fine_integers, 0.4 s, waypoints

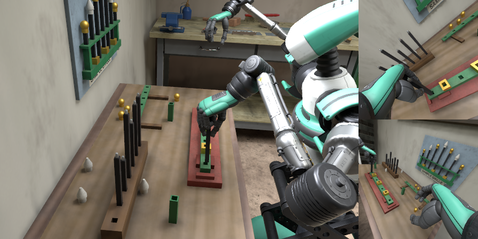R 427 -394 279, 2 42 -91, 84 49 24, 43, tips 15 18 124, 24 75 126, 6 76 125, -10 41 66, -21 39 60. L 452 176 165, 1 2 -100, -100 -5 -1, 1, tips 15 -36 124, 16 -59 126, 6 -45 63, -10 -43 55, -22 -42 51. Base. Camera 497 935 615, 5 -88 -48, -100 -8 5
42664,-39439,27854,-13846,-25395,-5727,4257,1493,1795,12404,2397,7550,12568,617,7554,12511,-973,4054,6592,-2121,3898,5954,45164,17626,16540,-22588,21575,110,67,1534,-3629,12436,1618,-5869,12559,645,-4523,6284,-1021,-4274,5549,-2195,-4194,5057,0,0,0

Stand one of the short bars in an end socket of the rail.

42646,-39441,27860,-13813,-25476,-5783,4286,1496,1780,12403,2395,7555,12566,616,7608,12507,-976,4062,6543,-2097,3891,5957,45196,17617,16384,-22581,21586,108,69,1734,-4529,12236,1750,-4888,12180,642,-4523,6271,-1035,-4298,5533,-2071,-4021,5206,35,3,0
